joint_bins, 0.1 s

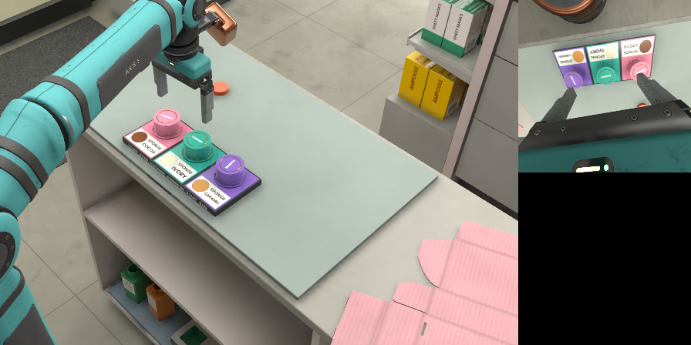R joints -16 -9 101 0 89 16, 541 135 180, 0 0 -100, 0 100 0, 110. Base. Camera -144 -603 1014, 55 44 -72, 64 -77 2

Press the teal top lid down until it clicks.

done
